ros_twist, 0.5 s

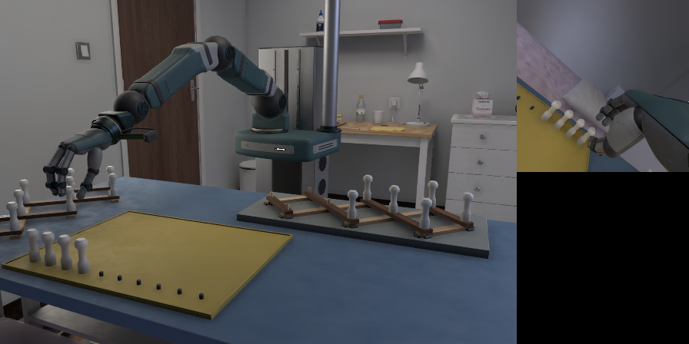R 883 81 907, 39 3 -92, 92 7 39, 33, tips 15 23 124, 24 71 125, 6 71 125. Base. Camera 1355 846 1127, -80 -55 -22, -57 82 -1

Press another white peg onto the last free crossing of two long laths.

twist: {linear: {x: 0.000, y: -0.003, z: 0.000}, angular: {x: 0.00, y: 0.00, z: 0.00}}
gripper: {position: 0.033}
thumb: {thumb_x: 0.000, thumb_y: 0.000, thumb_z: 0.000}
index: {index_x: 0.000, index_y: 0.000, index_z: 0.000}
middle: {middle_x: 0.000, middle_y: 0.000, middle_z: 0.000}
cmd_vel: {linear: {x: 0.028, y: 0.000}, angular: {z: 0.016}}
